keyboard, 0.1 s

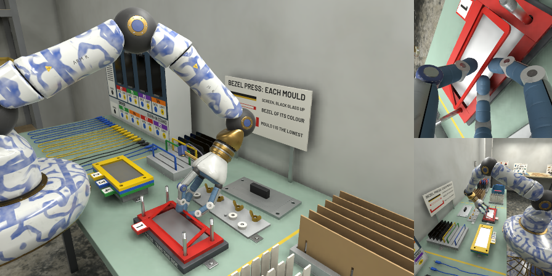R -61 425 645, -56 72 -42, 56 70 45, 16, tips 0 -16 147, 14 8 147, -13 8 146. Base. Camera 473, -1 35 94, 100 2 0

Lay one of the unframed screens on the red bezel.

> d2 f1 w1
